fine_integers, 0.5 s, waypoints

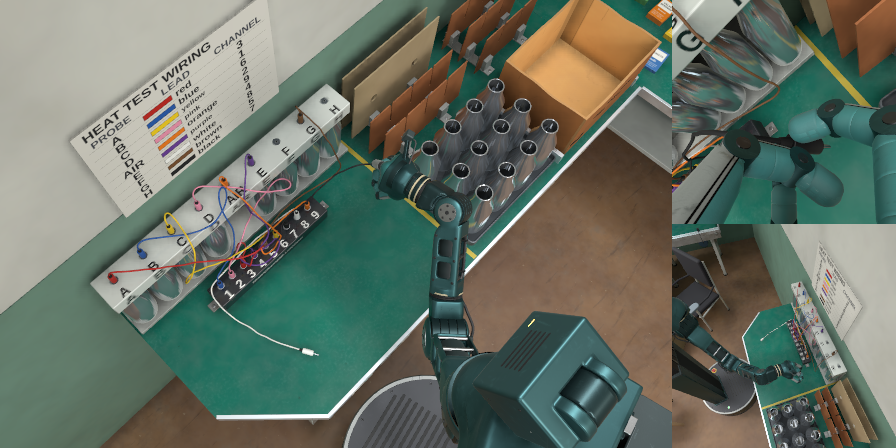R 495 -403 220, 67 -29 -68, -74 -20 -65, 20, tips 0 29 104, 11 6 134, -12 7 135. Base. Camera 204 224 1505, 21 -33 -92, -84 -54 1
49508,-40289,21979,-19581,17991,-11009,2026,0,2863,10426,1124,649,13426,-1184,683,13467,0,0,0

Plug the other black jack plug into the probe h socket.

62056,-45880,29525,-13367,18182,-12588,578,0,2854,10433,-23,-20,12551,-12,0,12579,1,1,2
